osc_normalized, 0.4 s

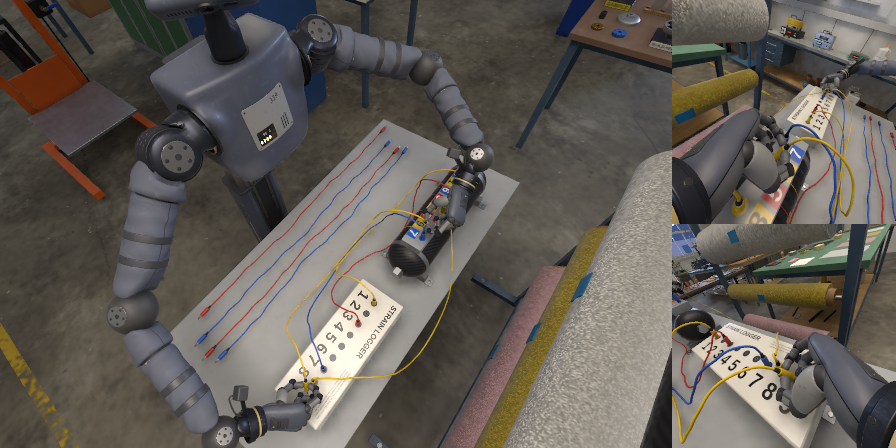R 495 -369 88, -23 72 -65, 95 31 0, 0, tips 15 35 106, 19 56 108, 7 45 63, -10 43 56, -22 42 51. L 505 118 187, -51 -56 -66, -74 67 0, 1, tips 18 -35 106, 20 -56 108, 7 -45 63, -10 -43 56, -22 -42 51. Base. Camera 661 -359 978, -38 37 -85, 78 63 -8

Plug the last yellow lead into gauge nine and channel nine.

[0.001, -0.002, -0.004, -0.006, -0.007, -0.007, 1.00, 0.001, 0.020, -0.013, 0.004, -0.018, -0.014, 0.000, 0.000, 0.000, 0.000, 0.000, 0.000, 0.000, 0.000, 0.000, 0.000, 0.001, -0.005, 0.000, 0.000, 0.000, 1.00, -0.003, -0.013, -0.012, -0.004, 0.006, 0.001, 0.000, 0.000, 0.000, 0.000, 0.000, 0.000, 0.000, 0.000, 0.000, 0.000, 0.000, 0.000]
